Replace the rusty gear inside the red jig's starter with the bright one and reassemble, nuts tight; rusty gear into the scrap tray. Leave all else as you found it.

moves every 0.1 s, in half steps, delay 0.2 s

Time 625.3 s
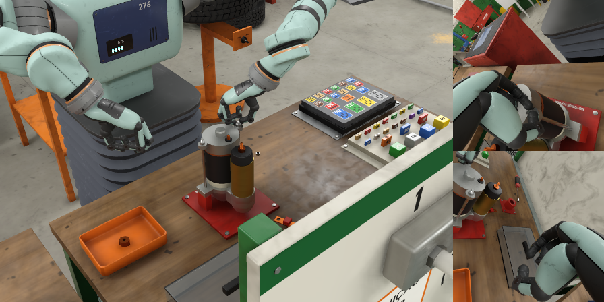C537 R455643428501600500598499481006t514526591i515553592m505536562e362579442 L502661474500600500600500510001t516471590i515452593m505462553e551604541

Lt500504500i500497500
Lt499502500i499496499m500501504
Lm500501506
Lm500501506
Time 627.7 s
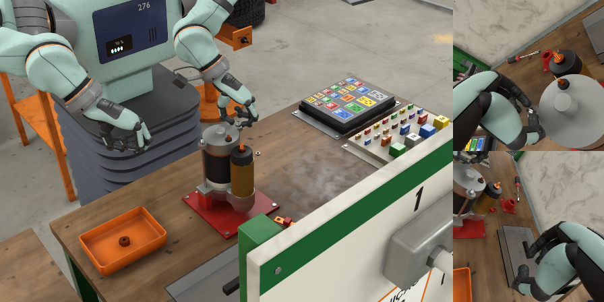C537 R455643428501600500598499481006t514526591i515553592m505536562e362579442 L503661474500600500401500517006t515474590i515447592m505464562e513567522

L498496502498470500500
L502496502500492500500t500496500i500505500
Lt500497500i500501500
Lt500502500
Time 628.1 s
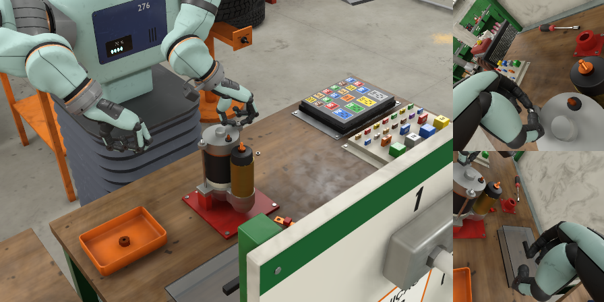C537 R455643428501600500598499481006t514526591i515553592m505536562e362579442 L503661474501600500401500485001t515471591i516452592m505464562e502564519

Lt500498498i500503498m500500499
L499498504500504500500t500495497i501506497m500500497
L500498502500540500500t501492496i502508496
L502498502500582502500m500500497
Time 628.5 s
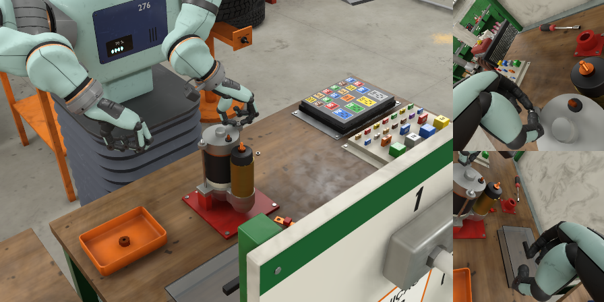C537 R455643428501600500598499481006t514526591i515553592m505536562e362579442 L503661474500600500401500486001t515472590i515453591m505464561e502564519

L502498502500602502500i501508496m500500497
L500498502500604500500
L500498502500604500500m500500497
L499500504500606500500
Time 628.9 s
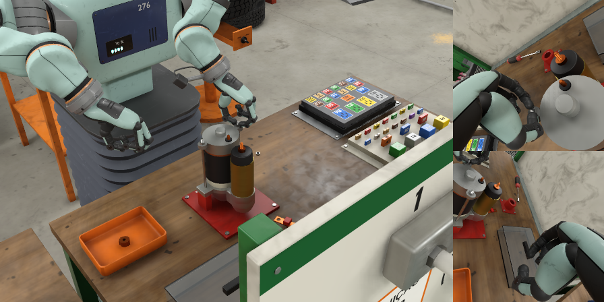C537 R455643428501600500598499481006t514526591i515553592m505536562e362579442 L503661474500600500415500552001t515471591i516453592m505464558e516564527

L499500504500606500500
L499500504500606502500m500500498
L499500506500604502500e556526558
L499502506500600500500
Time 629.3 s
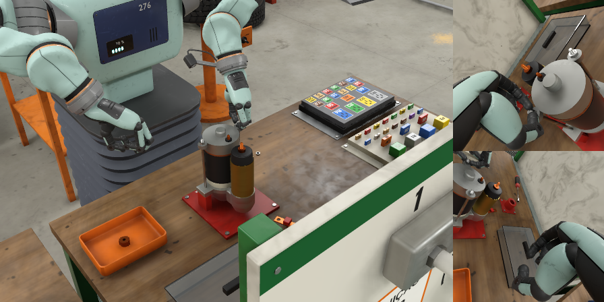C537 R455643428501600500598499481006t514526591i515553592m505536562e362579442 L503661474500600501478499598001t515471591i515453592m505464555e537572541

L495502507502584500500m500499498e463456493
L498500502498560502500e401422455
L502496498494546501500e392434445
L502496500498544500500e436472461
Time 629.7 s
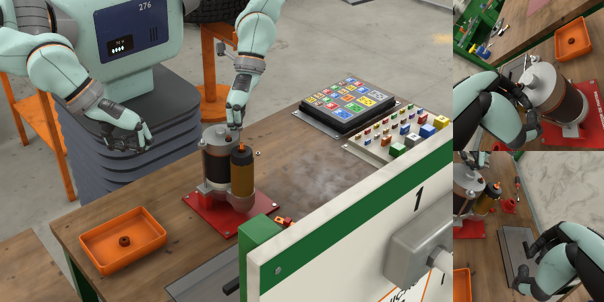C537 R455643428500600500598500481006t514526591i515553592m505536562e362579442 L502661474499600500539500592001t515471590i515453592m505463553e530563541

L502496502500552498500e477502473
L502496502500576498500e503522476
L502498502502596500500e525542474
L499498504502604498500e542562473
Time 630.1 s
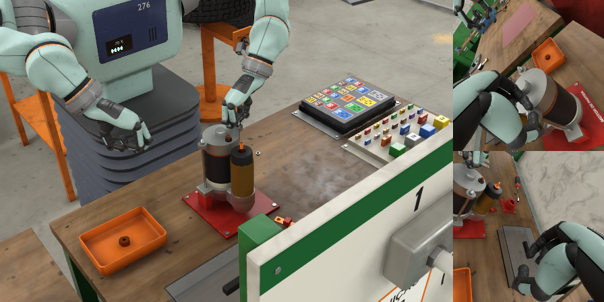C537 R455643428500600500598499481006t514526591i515553592m505536562e362579442 L502661474500600499575501566001t516472591i516454592m505463553e523562535

L502498502500592498500t500495497i501505497e541564477
L504498503500552500500t500499499i500501499
Lt500501500i500499500
Lt500502501i500499500
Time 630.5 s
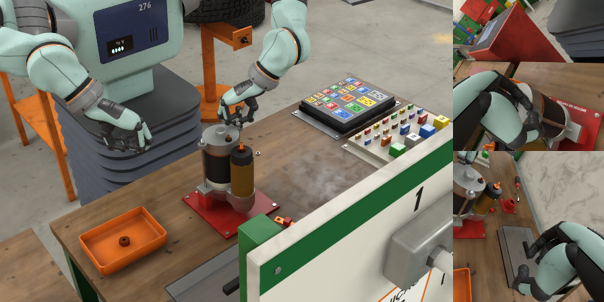C537 R455643428500600500598499481006t514526591i515553592m505536562e362579442 L502661474500600501599500510001t516471590i515453592m505463553e530572531

Lt500503500i500498500
Lt500504500i499495500m500500501
Lt499502500m500501505
Lt499500500m500500505
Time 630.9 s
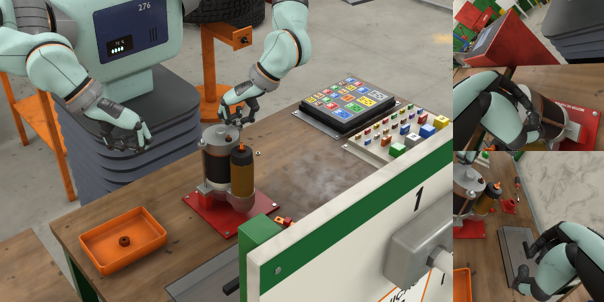C537 R455643428500600500598499481006t514526591i515553592m505536562e362579442 L503661474500600500600500510005t516474591i515451592m505463553e530572531

L500498502498486500500m500500505e509502508
L502498502498448498500i500499500m500500505e530498536
L503498505500412500500
L501496504500398502500m500501503
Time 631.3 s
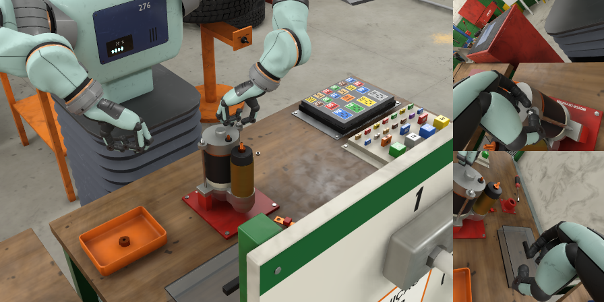C537 R455643428501600500598499481006t514526591i515553592m505536562e362579442 L503661474501600500596499527006t515474591i515448592m505463559e533572534

L501496504500396500500m500500502
L500496502500396500500
L500496502498396500500
L500498502498394498500
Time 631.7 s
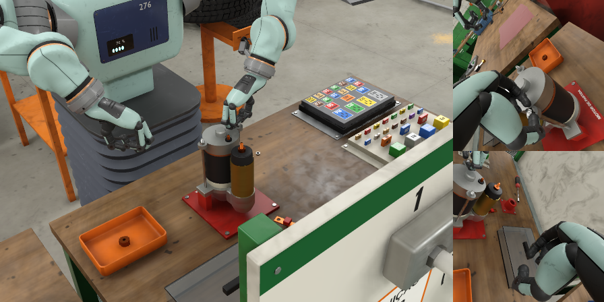C537 R455642428500600500598499481006t514526591i515553592m505536562e362579442 L503661474499600501549500587006t515474591i515447592m505464562e530563541

L502498502500394498500
L502496500500396500500e436482461
L500496500498396498500e455500459
L500498502500396498500e466514455
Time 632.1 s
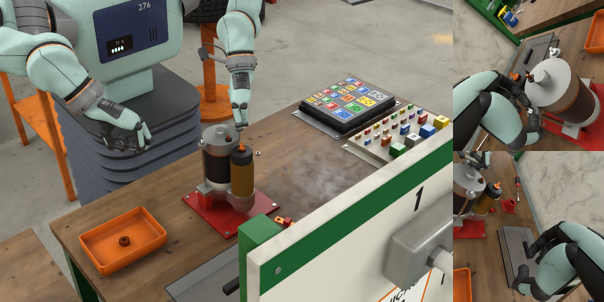C537 R455643428500600500598499481006t514526591i515553592m505536562e362579442 L503661474499600500472500596006t515474591i515447592m505463562e517557535

L499498504500396500500e444510451
L497498504500396500500
L496498501500396498500
L494498499500396498500
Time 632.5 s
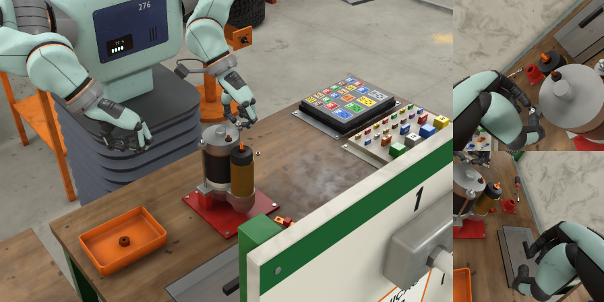C537 R455643428500600500598500481006t514526591i515553592m505536562e362579442 L503661475499600500412500547006t515474591i515447592m505463562e505558526

L496498499500408500500t500497500i501504500
L500498500500446502500t500495500i501505500
Li501505500
L504498503500496500500i500505500
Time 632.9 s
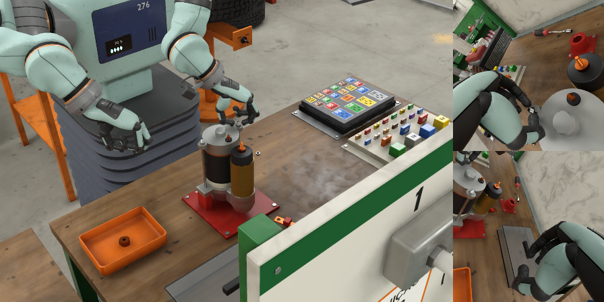C537 R455643428501600500598499481006t514526591i515553592m505536562e362579442 L503661474500600500401500486003t515472591i516450592m505463562e492561519

Lt500502500i500505500
Lt500501499i500502499
Lt500497498i501503498m500500499
L500498502500514500500t500496498i501503497m500500498
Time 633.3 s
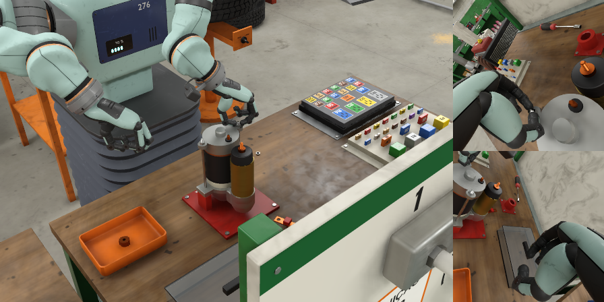C537 R455643428501600500598499481006t514526591i515553592m505536562e362579442 L503661474500600500401500484001t515472591i515454592m505463562e492561519

L500498502500554500500t500495498i500504498m500500497e529488518
L500498502498590500500
L500498502500604502500m500500497
L499498504500606502500t501494498i501505498e594498542
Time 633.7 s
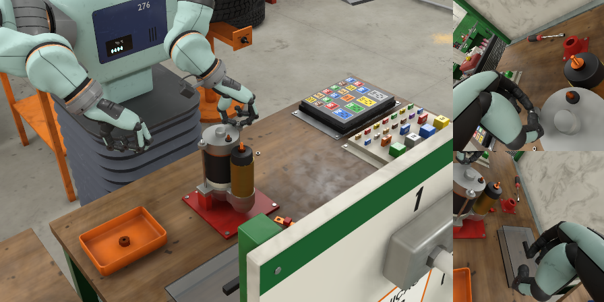C537 R455643428501600500598499481006t514526591i515553592m505536562e362579442 L503661474500600500402500521001t514472591i516453591m505463560e498559522

L499498504500606500500t501494497i501506497m500500497
L497500504500606500500t501493497i501507497
L497500504500606502500t501492496i502508496m500500497
L497500504500606502500e585528557
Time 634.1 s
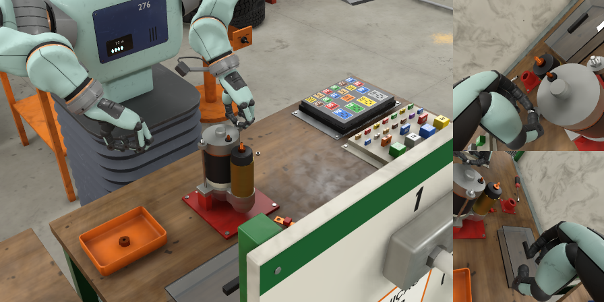C537 R455643428501600500598499481006t514526591i515553592m505536562e362579442 L503661474500600500447500585001t515472591i515453592m506463557e519560533

L497500504498606500500m500500498
L497500504498608500500m500499498
L497498504500606500500
L497498504500606500500e466492465
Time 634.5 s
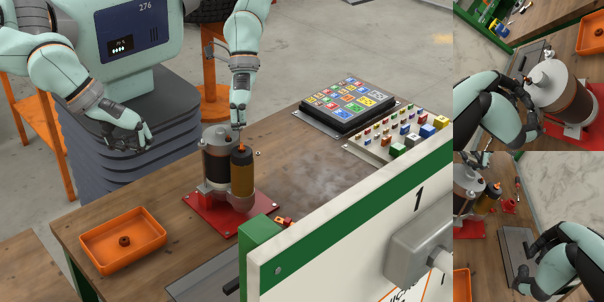C537 R455643428500600500598500481006t514526591i515553592m505536562e362579442 L503661474500600500524500597000t514471590i518453592m506463554e530563541

L498498502498606500500
L499498504500606500500e520544469
L499498504500606500500e540566473
L501500504500592498500t502494497i500504497e539570475
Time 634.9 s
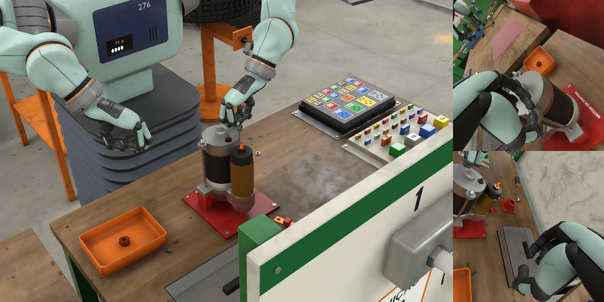C537 R455643428501600500598499481006t514526591i515553592m505536562e362579442 L502661474499600500586501550001t514472591i518455592m506462553e528566535

L502500502500550498500t501498499i500501499
L502500502500514500500t500501500i500499500
Lt499502500i500499500
Lt499503500i500498500
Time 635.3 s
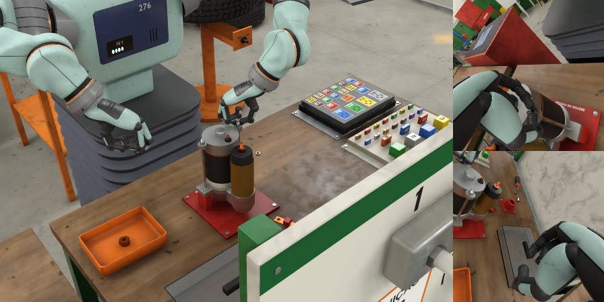C537 R455643428501600500598499481006t514526591i515553592m505536562e362579442 L502661474500600500600500510001t515472590i518454592m506462553e532574532

Lt499504500i500497500
Lt500503500i499494500m500501504
L500496502t501500500m500500505
L500496502500488500500m500500505
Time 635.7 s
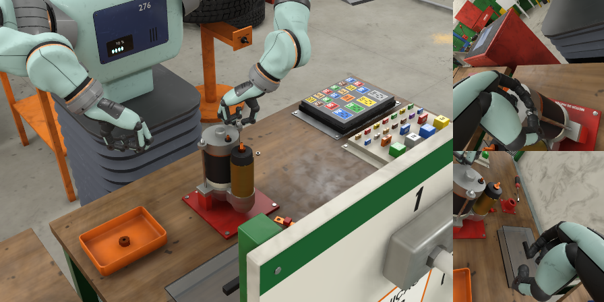C537 R455643428500600500598499481006t514526591i515553592m505536562e362579442 L502661474500600500599500510006t514475590i518451592m506463554e533574532

L502496502500448500500i499499500m500500505
L503498505498412500500t500499500i498500500m500501504
L503496507498398500500m500501503
L501496504500396500500m500500502
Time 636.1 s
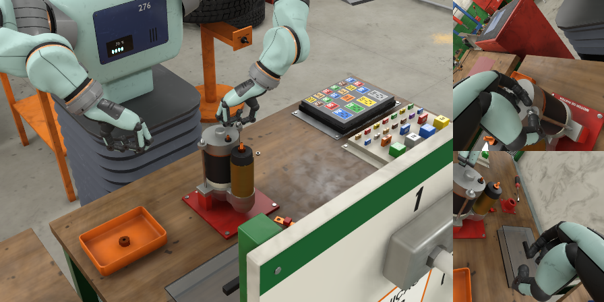C537 R455643428501600500598499481006t514526591i515553592m505536562e362579442 L503661474500600500589500545006t515474590i516447592m506463560e533570537

L500498502500396500500
L500498502500396500500
L500498502500394500500
L502496500500396498500
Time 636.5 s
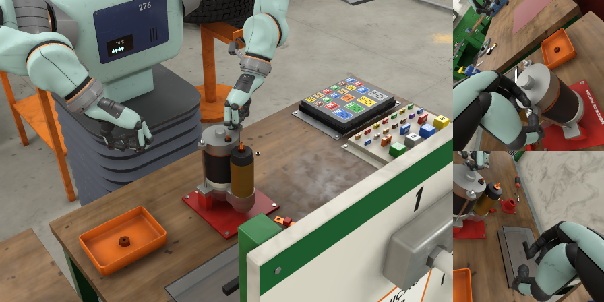C537 R455642428500600500598499481006t514526591i515553592m505536562e362579442 L503661474499600500531500595006t514474590i515447592m506463562e527561540

L502496500498396498500e436482459
L500496502498396498500e457502457
L497498504500396498500e460512454
L497500504500396500500
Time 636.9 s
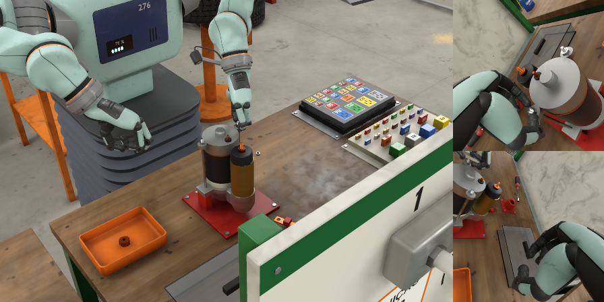C537 R455642428501600500598499481006t514526591i515553592m505536562e362579442 L503661474499600500454500589006t514474590i515447592m506463562e516557534

L498500502500396500500
L496496499500396498500
L494496499500396500500
L496498499500408500500t500497500i500504500
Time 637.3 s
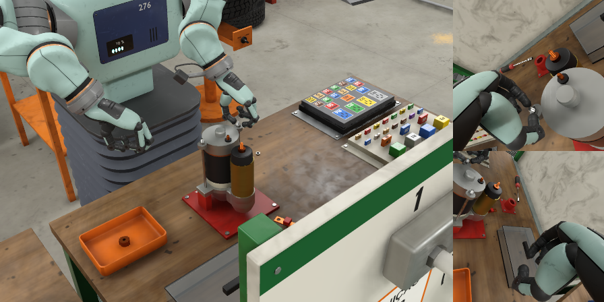C537 R455643428500600500598500481006t514526591i515553592m505536562e362579442 L503661475500600500404500529006t514474590i515447592m506463562e498558524

L500498500500446500500t500496500i500505500
L502498502500482502500t500496500i500505500
L501498504500496502500t500497500i501505500
Lt500502500i501505500
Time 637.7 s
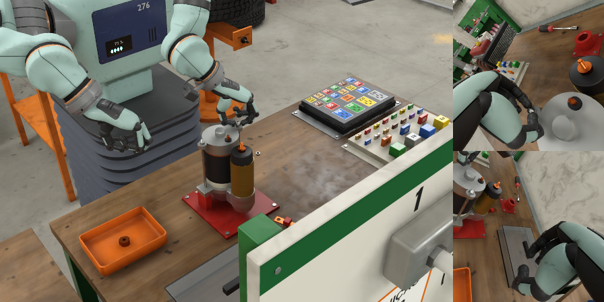C537 R455643428501600500598499481006t514526591i515553592m505536562e362579442 L503661474500600500401500485001t514471591i515452592m506463562e491561519

Lt500501499i500501499
Lt500498498i500504497m500500499
L500500502500512500500t501496498i501505497m500500497
L500498500500548500500t501494498i501506497e526490513
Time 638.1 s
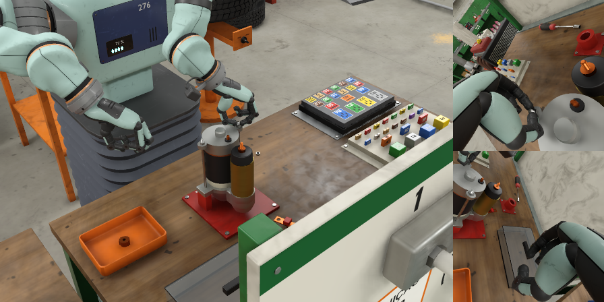C537 R455643428500600500598499481006t514526591i515553592m505536562e362579442 L503661475500600500401500485001t514472590i515453592m506463562e491561519

L500498500500580500500m500500497
L500498502498594500500t501493497i501507496m500500497
L500498502500596500500i502508496e575494535
L500500502500594500500t501492496i502509495m500500497
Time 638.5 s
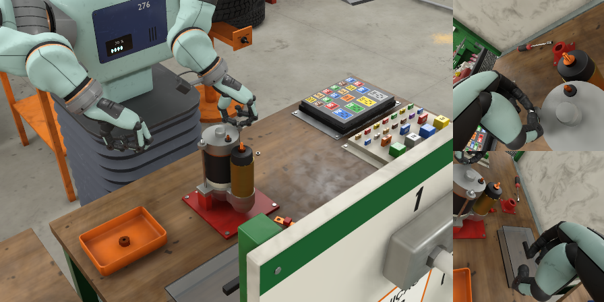C537 R455643428501600500598499481006t514526591i515553592m505536562e362579442 L503661474500600500406500535001t515471590i515453592m506463558e499558524

L498500502500594500500t501491496e627528549
L497498504500594500500
L499498504500594502500t502490495i500510494m500500498
L497500504500596500500
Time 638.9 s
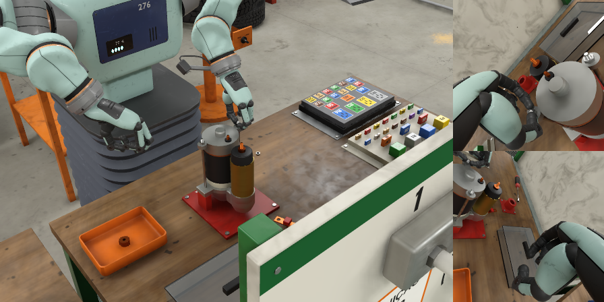C537 R455643428500600500598499481006t514526591i515553592m505536562e362579442 L503661474500600500452500588000t514471590i517453592m506463556e523562534

L497500504500596500500t502489494i499511493e538512534
L500498502500594500500
L502496498498594502500t503490495i497507496m500499499
L501496494498594502500t502490495i499506497e454482465
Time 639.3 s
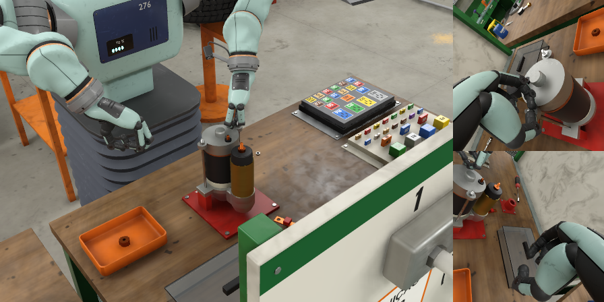C537 R455642428501600500598499481006t514526591i515553592m505536562e362579442 L502661475500600500531500595000t514468589i518460589m506463554e531564542

L501496494500594500500i500507496m500499499e469502460
L499498496502594498500t501488495e502528468
L499498496500594498500i501508495e529550475
L499500496500594500500e539566475
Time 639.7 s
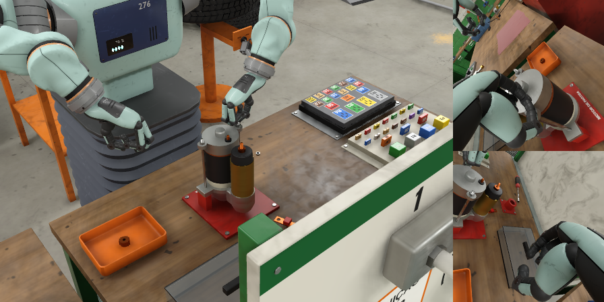C537 R455642428500600500598499481006t514526591i515553592m505536562e362579442 L502661475500600499581501558000t515469590i517460590m506462553e527564536

L501500496500582500500i501507495e530562473
L501498496500546498500t499494497i500501498m500501502
Lt499502499i499493500m500502506
Lt498507501i498488501m500501508
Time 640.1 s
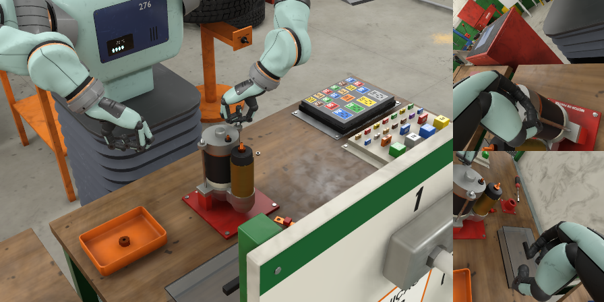C537 R455642428500600500598500481006t514526591i515553592m505536562e362579442 L503661475500600500600500506000t516467590i516459591m506462553e533574532

L499498496t498508501m500500504
Lt497508501i499491502m500500502
Lt498504500i499496501m500500502
Lt500501500i500499500m500500503
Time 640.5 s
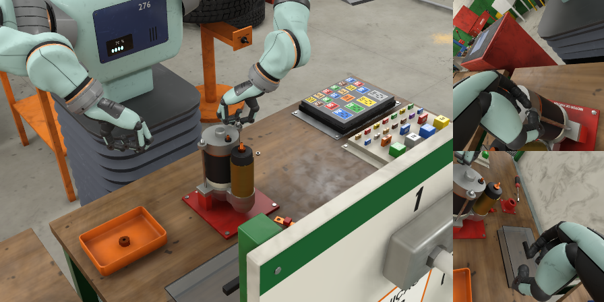C537 R455643428500600500598499481006t514526591i515553592m505536562e362579442 L502661474500600500600500506006t515474591i515448592m506463560e532575531

L499496504500486500500t500498500i500501500
L501496504500450500500
L504496503500416500500
L501496504500402500500
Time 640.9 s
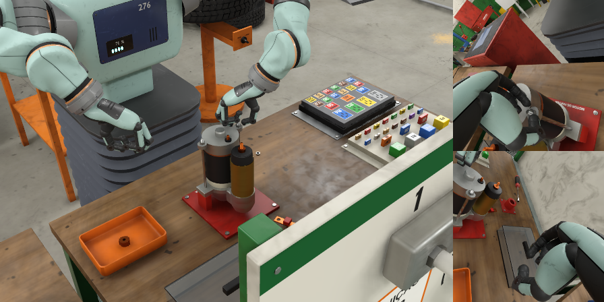C537 R455643428501600500598499481006t514526591i515553592m505536562e362579442 L503661474500600500597500523006t514474591i515447592m506463562e533573534

L499498504500400500500
L500498502498400500500
L502496500498414500500t500498500i500504500
L502496500498452500500t500497500i501505500
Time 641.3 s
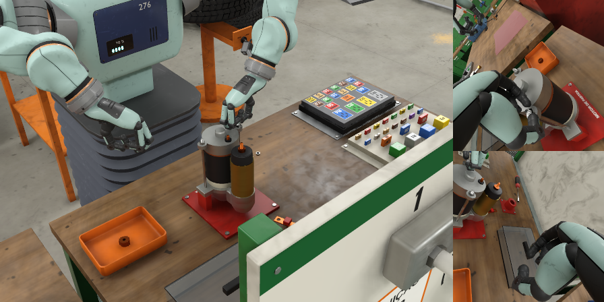C537 R455642428500600500598499481006t514526591i515553592m505536562e362579442 L503661474500600500556500583006t514473591i515447592m506463562e530564540

L502498500498484500500i501506500
L502498502500498500500t500497500i501506500
Lt500497500i500501500
Lt500497500i500500499
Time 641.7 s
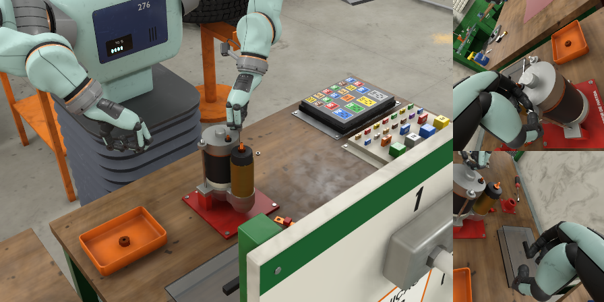C537 R455643428501600500598499481006t514526591i515553592m505536562e362579442 L503661474500600500536500593001t514471591i516452593m506463562e528562541

Lt501498498i501504497
Li501506497m500500498
L500498502500508500500t501498498m500500497
L500498502500532500500t500497498i501507497
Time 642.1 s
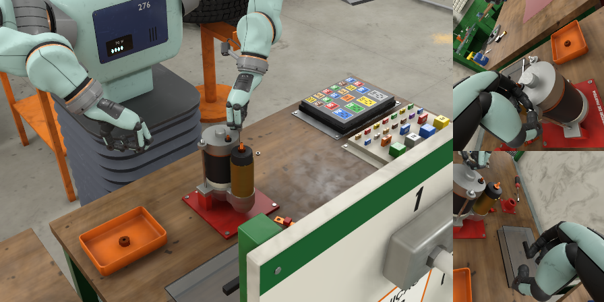C537 R455643428501600500598499481006t514526591i515553592m505536562e362579442 L503661474500600500536500593000t515470590i516451592m506463562e528562541

L500498502498554500500t500496498m500500497
L499498504498562500500t500494497i501507497m500500497
L499498504500562500500
L499498504500562500500t501493496i501508496m500500498
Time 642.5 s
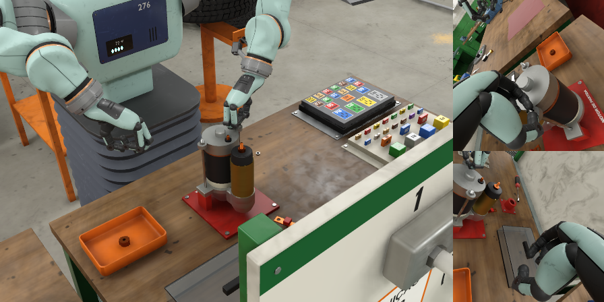C537 R455643428501600500598499481006t514526591i515553592m505536562e362579442 L502661474500600500565500576001t515471590i516453592m506463558e531565540

L499498504500562500500
L499500504500562500500t501491495i502509495m500500498
L499498504500562500500
L499498504500562500500
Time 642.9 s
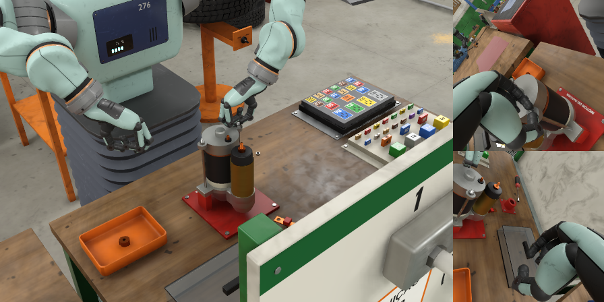C537 R455643428501600500598499481006t514526591i515553592m505536562e362579442 L502661474500600500593500538001t515471591i515453592m506463556e533571536

L499498504500554500500t501493497i501506497
L499498504498530500500t500498499i499501499
Lt500501500i499499500m500500501
Lt500502500i499498500
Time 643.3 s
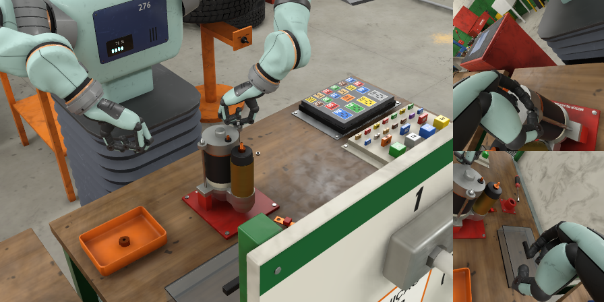C537 R455643428501600500598499481006t514526591i515553592m505536562e362579442 L502661474500600500600500502001t515471591i517453592m506463555e533575531

L500498502500500500500t500503500i499497500
Lt500503500i499495500m500500502
Lt500501500m500500504
Lm500500505
